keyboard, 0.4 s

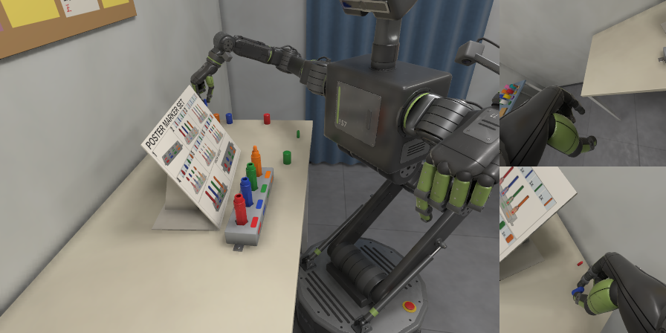R -210 435 1193, -1 100 1, -94 -1 -33, 0, tips 15 36 124, 16 57 125, 7 44 63, -10 41 56, -22 41 51. L 236 297 338, 0 100 0, 93 0 37, 27, tips 15 -17 125, 15 -75 125, 6 -44 74, -10 -41 66, -21 -39 59. Base. Camera 599, -4 53 85, 100 8 0

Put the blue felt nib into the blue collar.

R> d59 r27 s69
